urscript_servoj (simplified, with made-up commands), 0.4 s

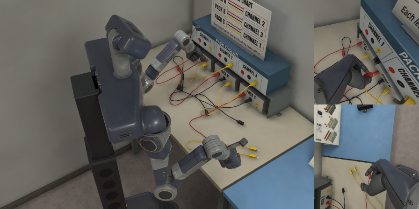R joints 39 10 -19 129 28 -109 102, 422 -208 1031, 52 73 -44, 18 -60 -78, 13, tips 16 27 124, 15 67 125, 7 43 74, -10 40 66, -22 39 59. L joints 56 39 -34 93 18 -91 95, 542 447 1014, 62 -35 -70, 1 -89 46, 1, tips 16 -34 124, 16 -57 125, 7 -44 64, -10 -41 57, -22 -41 52. Torso joints 644. Base. Camera -100 -1095 2266, 16 71 -69, 96 -28 -6
right: servoj([0.6759, 0.1740, -0.3275, 2.2540, 0.4817, -1.8973, 1.7886])
right: rq_move(220)
right: set_thumb([0.016, 0.027, 0.124])
right: set_index([0.015, 0.067, 0.125])
right: set_middle([0.007, 0.043, 0.074])
right: set_ring([-0.010, 0.040, 0.066])
right: set_little([-0.022, 0.039, 0.059])
left: servoj([0.9835, 0.6833, -0.5903, 1.6152, 0.3112, -1.5931, 1.6532])
left: rq_move(251)
left: set_thumb([0.016, -0.034, 0.124])
left: set_index([0.016, -0.057, 0.125])
left: set_middle([0.007, -0.044, 0.064])
left: set_ring([-0.010, -0.041, 0.057])
left: set_little([-0.022, -0.041, 0.052])
set_torso([0.644])
set_base([0.000, 0.000, 0.0000])

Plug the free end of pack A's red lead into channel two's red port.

right: servoj([0.6770, 0.1716, -0.3271, 2.2551, 0.4819, -1.8965, 1.7867])
right: set_thumb([0.016, 0.028, 0.124])
right: set_index([0.015, 0.068, 0.125])
right: set_middle([0.007, 0.044, 0.074])
left: servoj([0.8157, 0.7855, -0.5499, 1.5203, 0.2457, -1.6912, 1.9943])
left: rq_move(254)
left: set_thumb([0.018, -0.051, 0.118])
left: set_index([0.019, -0.040, 0.118])
left: set_middle([0.007, -0.045, 0.063])
left: set_ring([-0.011, -0.042, 0.057])
left: set_little([-0.021, -0.041, 0.051])
set_base([0.000, 0.000, -0.0001])
